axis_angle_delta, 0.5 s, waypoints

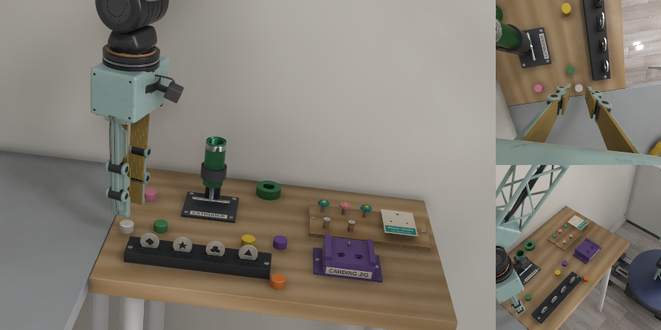R 865 -352 69, -1 1 -100, 29 96 1, 40. Camera 642 822 734, 2 -90 -44, -99 -7 10

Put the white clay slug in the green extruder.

position: 0.0 0.2 -3.5; rotation: -0.77 -0.64 0.01 0.7
